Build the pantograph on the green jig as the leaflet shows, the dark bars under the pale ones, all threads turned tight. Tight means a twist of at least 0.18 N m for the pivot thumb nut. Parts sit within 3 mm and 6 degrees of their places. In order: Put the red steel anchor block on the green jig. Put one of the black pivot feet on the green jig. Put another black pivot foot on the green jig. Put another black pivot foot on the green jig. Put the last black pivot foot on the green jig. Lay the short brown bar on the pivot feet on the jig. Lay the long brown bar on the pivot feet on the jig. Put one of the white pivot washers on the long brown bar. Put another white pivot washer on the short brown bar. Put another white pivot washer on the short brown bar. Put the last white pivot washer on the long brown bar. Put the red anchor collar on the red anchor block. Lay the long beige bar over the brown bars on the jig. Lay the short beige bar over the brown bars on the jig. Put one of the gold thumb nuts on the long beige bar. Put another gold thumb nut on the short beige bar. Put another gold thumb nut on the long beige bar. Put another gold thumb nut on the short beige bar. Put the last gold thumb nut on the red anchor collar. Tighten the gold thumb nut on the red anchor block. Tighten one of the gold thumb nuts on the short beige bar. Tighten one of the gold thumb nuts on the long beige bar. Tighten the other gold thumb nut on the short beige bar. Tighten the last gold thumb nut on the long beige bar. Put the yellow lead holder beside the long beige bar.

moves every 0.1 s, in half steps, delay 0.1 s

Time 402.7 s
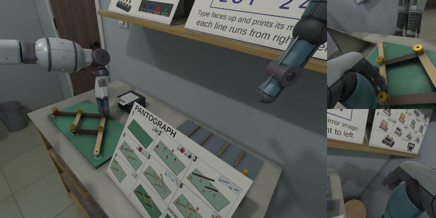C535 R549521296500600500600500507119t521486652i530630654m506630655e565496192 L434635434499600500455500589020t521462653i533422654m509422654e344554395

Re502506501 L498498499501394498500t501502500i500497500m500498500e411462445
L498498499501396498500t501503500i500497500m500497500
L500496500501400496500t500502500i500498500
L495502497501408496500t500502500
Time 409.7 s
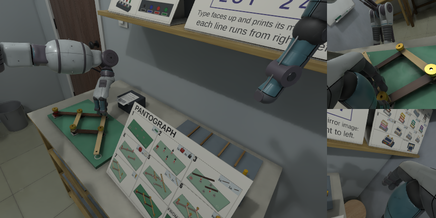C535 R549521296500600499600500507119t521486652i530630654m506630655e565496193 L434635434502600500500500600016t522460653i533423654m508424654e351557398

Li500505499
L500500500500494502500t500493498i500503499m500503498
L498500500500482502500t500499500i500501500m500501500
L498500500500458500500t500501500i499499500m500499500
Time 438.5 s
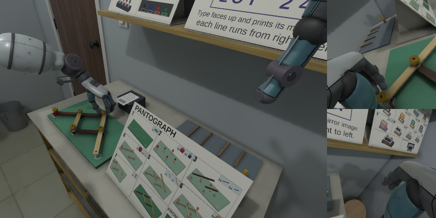C535 R549521296500600500600500507119t521486652i530630654m506630655e565496192 L433636434509600498403509522030t523467653i533417655m509417655e324536382

Lt499496500i500504500m500504500
Lt499492500i500507500m500507500
Lt500495500m500505500
Lt500495500i500506500m500505500
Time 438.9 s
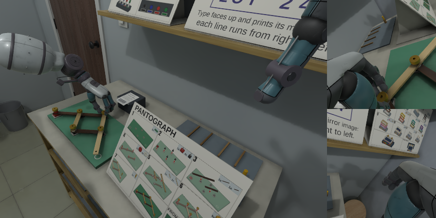C535 R549521296500600500600500507119t521486652i530630654m506630655e565496192 L433636434509600498403510522020t521462654i533422655m509421655e324536382

Lt501495499i500504499m500503499
Lt502482494i499509497m500508496
Lt503472489i498513495m499513494
Lt502478492i498511496m499510495
L500500500500520500500t502482494i498509496m499509496
L502500501500554500500t502482494i498510496
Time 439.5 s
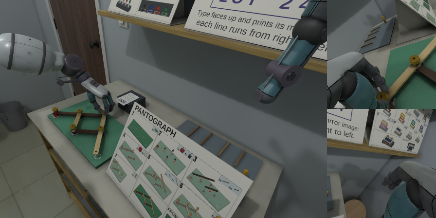C535 R549521296500600500600500507119t521486652i530630654m506630655e565496192 L433636434509600498403510523015t521459653i534424655m509423654e324536382

L503500505500580500500t502481494m500510496
L505502505499590502500t501477491i498512496m500511495
L505502503499592502500t498473490i498514495m500511495
L504500501500592502500t496471488i497517494m500511495
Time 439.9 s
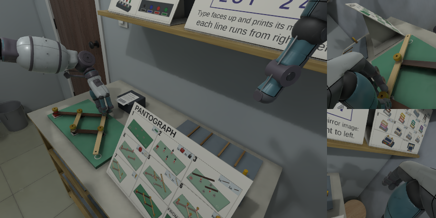C535 R549521296500600499600500507119t521486652i530630654m506630655e565496192 L433636435508600494430510571013t528458653i534423654m508426653e334546389

L504500499500592502500t494471488
L506500499501592504500t493472488
L503500497499572504500t492472489
L501500498499538504500
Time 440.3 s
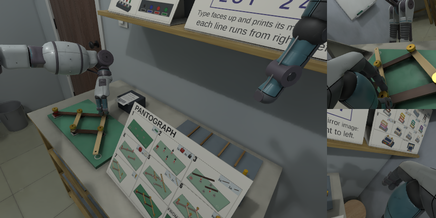C535 R549521296500600499600500507119t521486652i530630654m506630655e565496192 L434636435503600492485509599012t530458652i533422655m508428652e349559397

Lt489472489i498518494m501508497
L500500498500504502500
Lt487474489m501507497
Lt486474489i497516494
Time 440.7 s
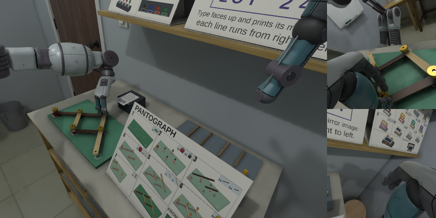C535 R549521296500600499600500507119t521486652i530630654m506630655e565496192 L435636435502600491494509599012t531458652i534423655m508428653e354562399

L498502499500494502500t494487496i498508498m500503499
L498502499500482502500t501500500i500501500m500501500
L496500499500458500500i500499500m500499500
L496500499500430500500t500500499
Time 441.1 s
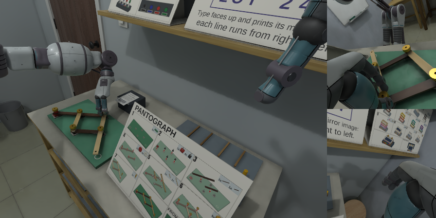C535 R549521296500600500600500507119t521486652i530630654m506630655e565496192 L435636435502600491485509598014t532460653i534422655m508428653e352561398

L493500497500410500500t499499500i500499500m500499500
L491500498500404500500t500499500i500499500m500499500
L493498497501402498500t500503500i500495500m500495500e413422452
L495498497501402496500t495505500i500496500m501493500
